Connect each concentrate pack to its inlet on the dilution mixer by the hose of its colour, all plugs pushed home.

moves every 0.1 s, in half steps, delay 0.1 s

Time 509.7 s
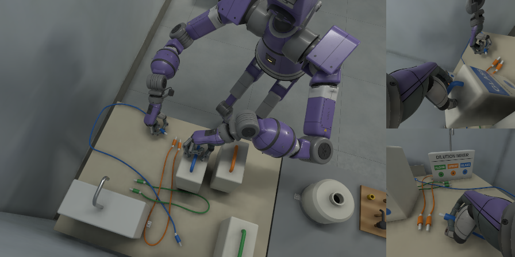C566 R478756360544581461433500426002t517534606i518559608m507544563r490542556e497722468 L512709319474584452595513470031t513477624i524432625m506430625r490460566e614699322

hold
Lt507507501i501494501
Li501494501
L501520496501498496500t507507501
Lt508507502i501493501
hold
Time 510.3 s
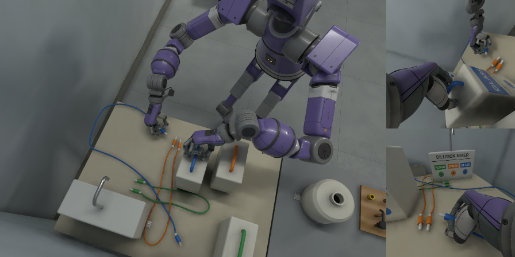C566 R478756360544581461433500426002t517534606i518559608m506544563r490542556e497722468 L512709319474584452595512471032t513477624i524431625m506430625r490460566e614699322

R500500498500502498500t503518489i504482487m500501500r500501500 Lt509507501
R507500497501506494500t503519489i504481487 Lt509507501
R515498495502510490500
R524494495505514487500e502502500 Lt509507501i500497501
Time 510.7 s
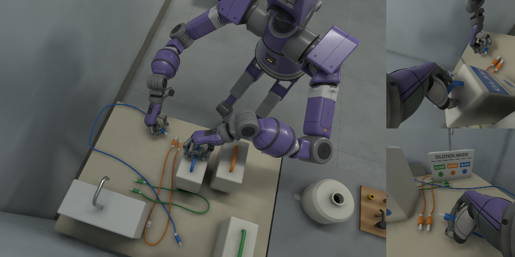C566 R479755360545580460431502428002t518534606i519559608m506545563r490543556e498723468 L512709319475584451595512471033t513477624i524428626m506430625r490460566e614699322

R534492495508518481500 Lt510507501i500498501
R540492495511522478500
R547492492512526474500 Lt510506501i500499500
R547494492510526474500 Lt511506501
